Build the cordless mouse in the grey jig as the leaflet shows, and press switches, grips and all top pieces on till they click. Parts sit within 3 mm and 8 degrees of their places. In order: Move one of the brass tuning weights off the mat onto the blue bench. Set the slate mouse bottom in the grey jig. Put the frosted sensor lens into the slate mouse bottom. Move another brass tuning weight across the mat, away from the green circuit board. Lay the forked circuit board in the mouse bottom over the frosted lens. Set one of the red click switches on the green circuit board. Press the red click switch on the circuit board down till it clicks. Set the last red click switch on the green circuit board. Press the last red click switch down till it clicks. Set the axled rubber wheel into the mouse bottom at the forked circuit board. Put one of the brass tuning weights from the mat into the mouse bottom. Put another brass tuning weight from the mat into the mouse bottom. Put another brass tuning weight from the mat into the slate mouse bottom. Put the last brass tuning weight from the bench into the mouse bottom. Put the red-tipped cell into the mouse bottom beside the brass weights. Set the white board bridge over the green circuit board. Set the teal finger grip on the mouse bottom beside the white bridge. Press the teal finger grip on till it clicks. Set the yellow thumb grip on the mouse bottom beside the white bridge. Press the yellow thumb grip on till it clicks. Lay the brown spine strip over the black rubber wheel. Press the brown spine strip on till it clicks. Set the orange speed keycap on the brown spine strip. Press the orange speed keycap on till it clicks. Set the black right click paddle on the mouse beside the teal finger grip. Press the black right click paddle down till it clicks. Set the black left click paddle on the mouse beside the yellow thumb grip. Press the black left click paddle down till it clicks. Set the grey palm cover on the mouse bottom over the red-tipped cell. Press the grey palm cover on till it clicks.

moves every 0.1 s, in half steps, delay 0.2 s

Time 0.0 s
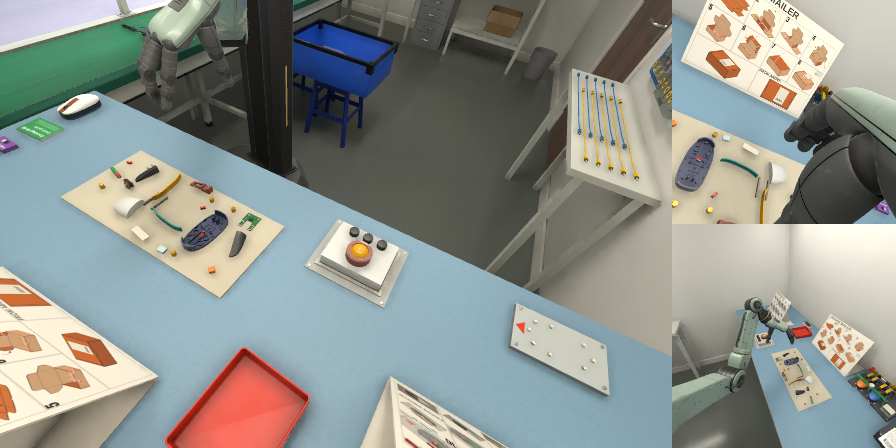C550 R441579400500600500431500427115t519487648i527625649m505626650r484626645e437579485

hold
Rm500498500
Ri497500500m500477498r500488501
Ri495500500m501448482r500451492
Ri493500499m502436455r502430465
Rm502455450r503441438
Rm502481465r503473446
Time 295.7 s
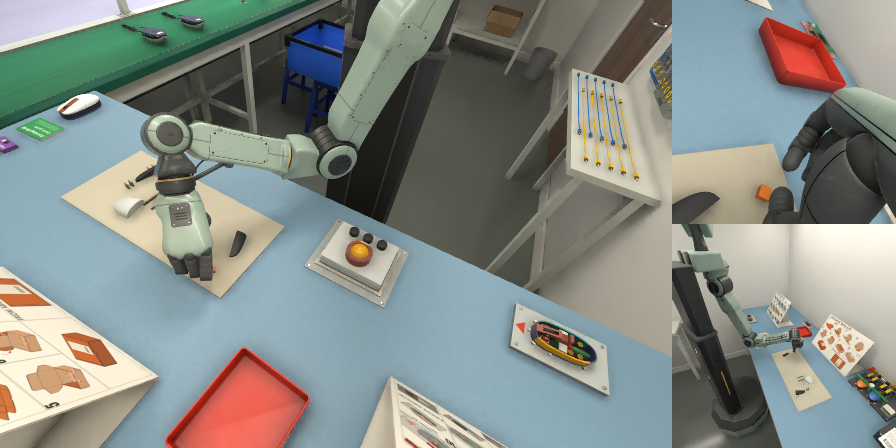C550 R449642341500600500528500404009t522536629i524576631m508552589r487548580e510610402

R500520500
R500514500
hold
R500502500
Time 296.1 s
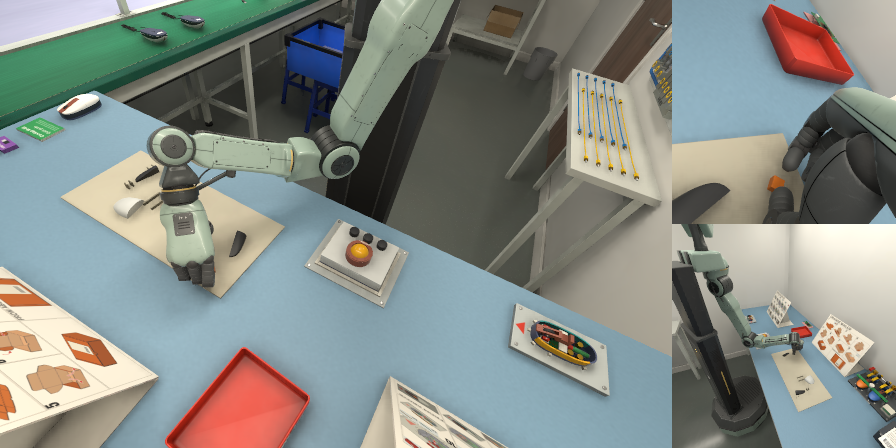C550 R448649341500600500527500404009t522536629i524576631m508552589r487548580e512611403

Rt500501500i500499500
Rt500504500i500495500
Rt500505500
Ri501494500
Ri501494500
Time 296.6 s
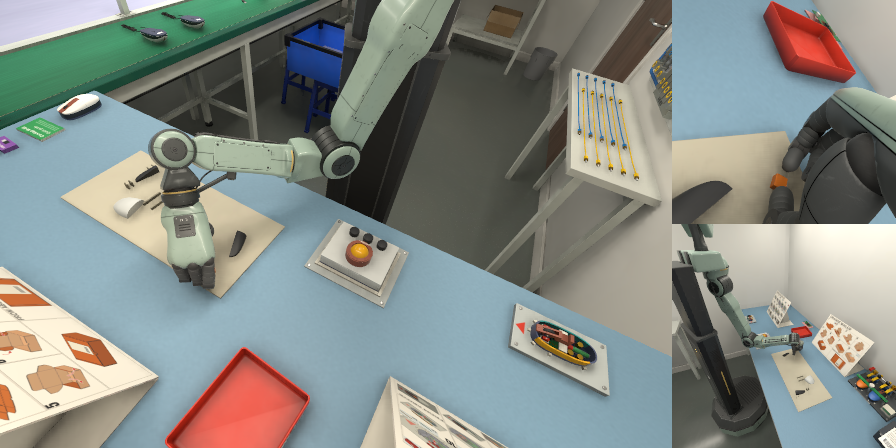C550 R448650341500600500527500404007t522537629i524574631m508552589r487548580e512611403

Rt500502500i501494500
Rt500503500i500494500
Rt500501499i500498498r500500499
Rt501503497i501496496m500500497r500500497
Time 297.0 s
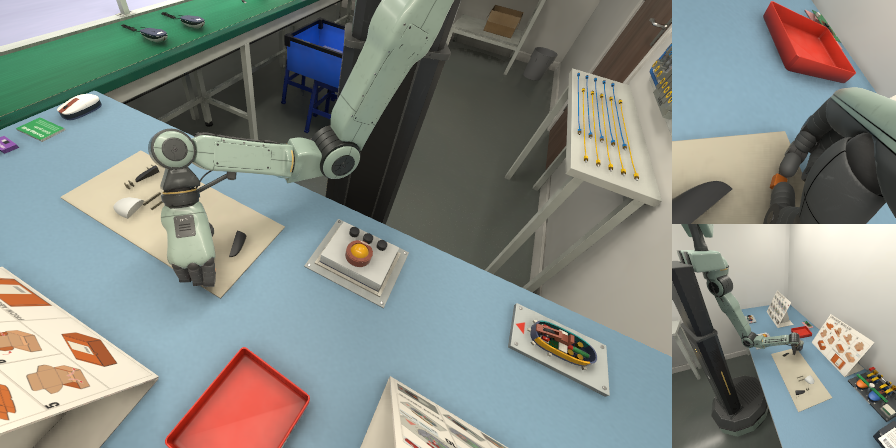C550 R448649341500600500527500404000t522541629i525568632m508552589r487548580e512611403

R500500500m500500496r500500496
R500498500t501505498i501495498r500500496
R500488500m500500496r500500496
R500480500
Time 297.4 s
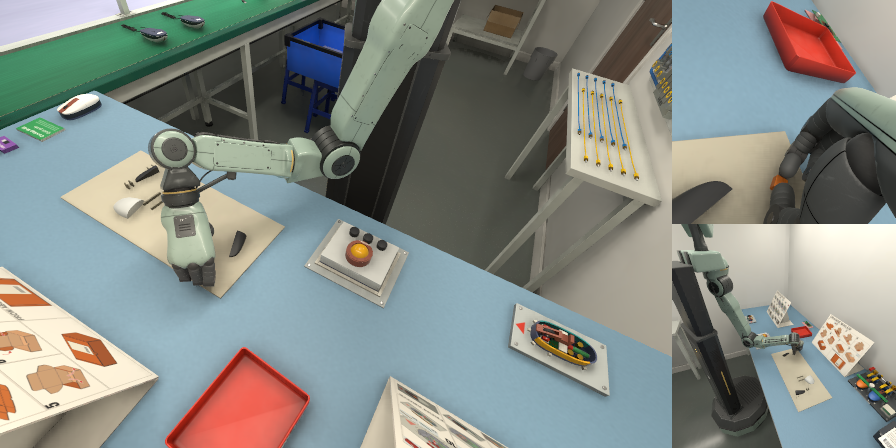C550 R448649341500600500527500404001t522540629i525567630m508552587r487548577e512611403

R500470500m500500496r500500497
R500462500m500500496r500501497
R500470500
Rm500501497r500501498
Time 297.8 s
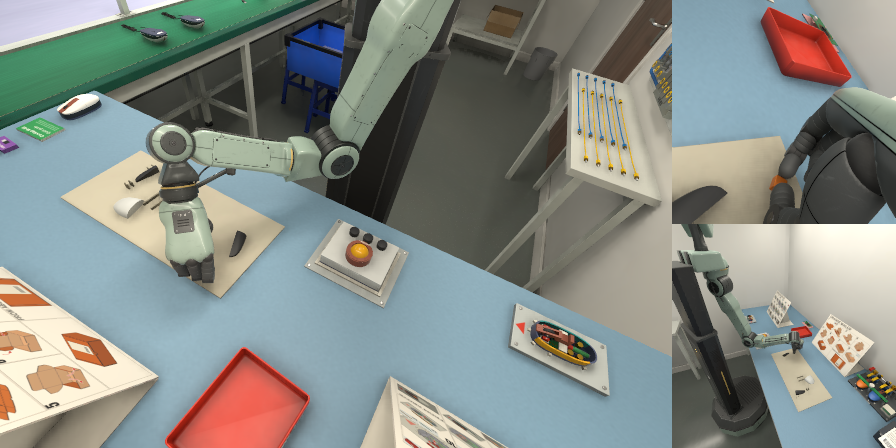C550 R448645341500600500527500404000t522540629i525567631m508552582r487548573e511611402

hold
Rr500502499
hold
R500492500e500494500
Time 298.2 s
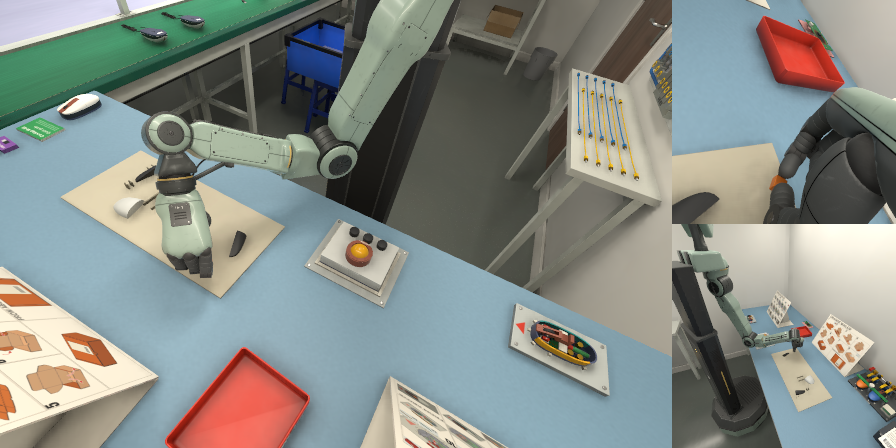C550 R448642341500600500527500404001t522540629i525567631m508553578r487549570e510610402

R500478500e500480500
R500464500e500466500
R500454500e500460500
R500452500e499458498
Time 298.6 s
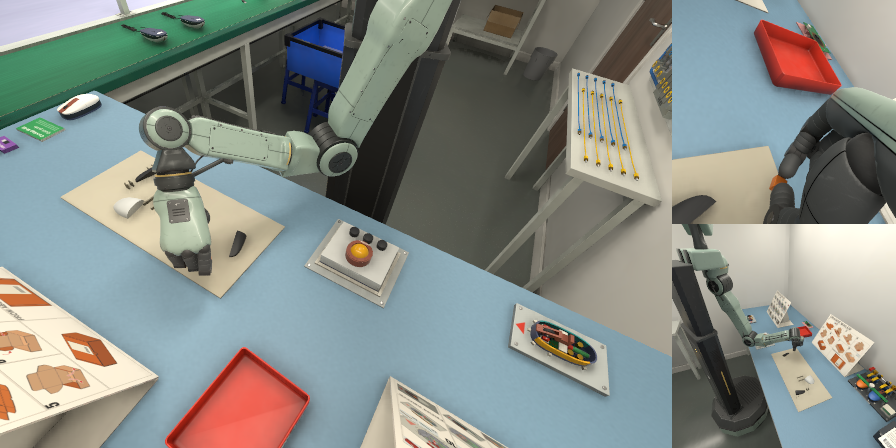C550 R448638341500600500527500404001t522540629i525567631m508553578r487551570e510608402

R500456500e500458500
R500466500e503460501
R501480502e505470502
hold
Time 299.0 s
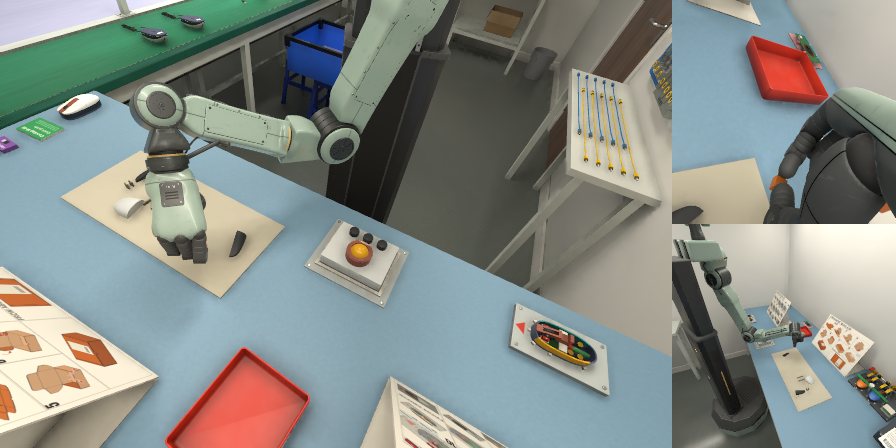C550 R448628341500600500527500404001t522540629i525567631m508553578r487551570e510599402

hold
hold
hold
R503500497
